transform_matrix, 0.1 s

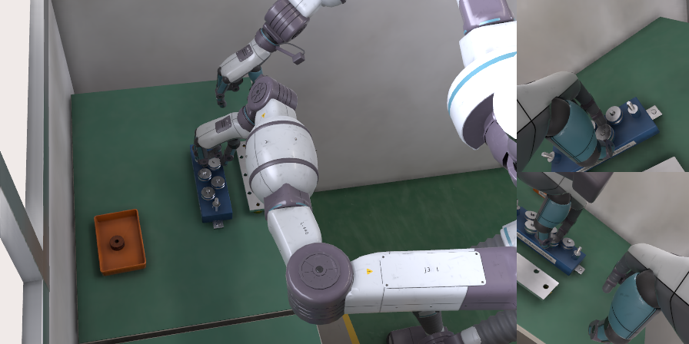R 613 -480 88, 3 1 -100, 99 16 3, 34, tips 21 21 153, 21 96 155, 9 54 93. L 692 -312 58, 4 0 -100, -100 -4 -4, 13, tips 21 -35 153, 24 -81 154, 9 -56 78. Camera 805 627 1265, -14 -59 -80, -99 16 6
right matrix: -0.157 0.987 0.029 0.613 0.988 0.157 0.007 -0.480 0.002 0.030 -1.000 0.088; gripper: 0.034; thumb: 0.021 0.021 0.153; index: 0.021 0.096 0.155; middle: 0.009 0.054 0.093
left matrix: 0.038 -0.999 0.036 0.692 -0.999 -0.038 -0.004 -0.312 0.005 -0.036 -0.999 0.058; gripper: 0.013; thumb: 0.021 -0.035 0.153; index: 0.024 -0.081 0.154; middle: 0.009 -0.056 0.078

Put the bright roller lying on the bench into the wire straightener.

right middle: 0.009 0.055 0.093
left matrix: 0.038 -0.999 0.037 0.692 -0.999 -0.038 -0.004 -0.312 0.006 -0.036 -0.999 0.053; gripper: 0.000; thumb: 0.022 -0.046 0.150; index: 0.025 -0.070 0.152
